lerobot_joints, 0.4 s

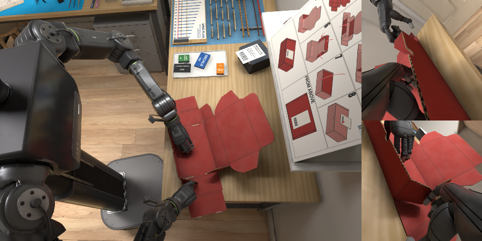R joints 24 62 -78 116 -3 -28 58, 361 -170 834, 11 8 -99, 79 59 14, 41, tips 13 2 99, 12 76 100, 5 36 62, -8 34 55, -18 33 50. L joints 30 38 -76 102 39 -35 -24, 384 39 815, 26 1 -96, -11 99 -2, 67, tips 12 0 104, 18 -78 105, 3 -79 106, -10 -79 102, -24 -80 90. Torso joints 840. Base. Camera 409 -300 1723, -2 44 -90, 98 -16 -10
{"right_j1.pos": 24.1, "right_j2.pos": 61.7, "right_j3.pos": -78.4, "right_j4.pos": 115.6, "right_j5.pos": -2.9, "right_j6.pos": -28.1, "right_j7.pos": 57.9, "right_grip.pos": 51, "right_thumb_x.pos": 12.5, "right_thumb_y.pos": 2.4, "right_thumb_z.pos": 98.9, "right_index_x.pos": 12.2, "right_index_y.pos": 76.4, "right_index_z.pos": 99.7, "right_middle_x.pos": 5.2, "right_middle_y.pos": 36.5, "right_middle_z.pos": 62.3, "right_ring_x.pos": -8.3, "right_ring_y.pos": 34.0, "right_ring_z.pos": 55.2, "right_little_x.pos": -17.9, "right_little_y.pos": 33.2, "right_little_z.pos": 49.8, "left_j1.pos": 29.7, "left_j2.pos": 38.1, "left_j3.pos": -75.8, "left_j4.pos": 102.3, "left_j5.pos": 39.4, "left_j6.pos": -35.2, "left_j7.pos": -24.1, "left_grip.pos": 83, "left_thumb_x.pos": 12.4, "left_thumb_y.pos": 0.5, "left_thumb_z.pos": 104.1, "left_index_x.pos": 17.6, "left_index_y.pos": -78.3, "left_index_z.pos": 105.0, "left_middle_x.pos": 3.0, "left_middle_y.pos": -79.4, "left_middle_z.pos": 105.6, "left_ring_x.pos": -10.4, "left_ring_y.pos": -79.3, "left_ring_z.pos": 102.2, "left_little_x.pos": -23.6, "left_little_y.pos": -80.2, "left_little_z.pos": 89.7, "t1.pos": 840.0, "forward.pos": 0.0, "left.pos": 0.0, "turn_left.pos": 0.0}

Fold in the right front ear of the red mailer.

{"right_j1.pos": 46.6, "right_j2.pos": 58.8, "right_j3.pos": -99.5, "right_j4.pos": 108.0, "right_j5.pos": 15.6, "right_j6.pos": -11.4, "right_j7.pos": 38.3, "right_grip.pos": 52, "right_thumb_x.pos": 13.1, "right_thumb_y.pos": 2.4, "right_thumb_z.pos": 98.9, "right_index_x.pos": 12.0, "right_index_y.pos": 77.7, "right_index_z.pos": 99.5, "right_middle_x.pos": 5.2, "right_middle_y.pos": 36.5, "right_middle_z.pos": 62.4, "right_ring_x.pos": -8.3, "right_ring_y.pos": 34.1, "right_ring_z.pos": 54.8, "right_little_x.pos": -17.6, "right_little_y.pos": 33.2, "right_little_z.pos": 49.3, "left_j1.pos": 29.7, "left_j2.pos": 37.7, "left_j3.pos": -76.6, "left_j4.pos": 100.4, "left_j5.pos": 40.4, "left_j6.pos": -33.7, "left_j7.pos": -25.4, "left_grip.pos": 64, "left_thumb_x.pos": 17.4, "left_thumb_y.pos": -10.8, "left_thumb_z.pos": 104.7, "left_index_x.pos": 20.7, "left_index_y.pos": -73.4, "left_index_z.pos": 107.0, "left_middle_x.pos": 3.0, "left_middle_y.pos": -79.2, "left_middle_z.pos": 105.5, "left_ring_x.pos": -10.5, "left_ring_y.pos": -80.0, "left_ring_z.pos": 102.2, "left_little_x.pos": -23.6, "left_little_y.pos": -80.2, "left_little_z.pos": 89.8, "t1.pos": 839.2, "forward.pos": 0.0, "left.pos": 0.1, "turn_left.pos": 0.0}
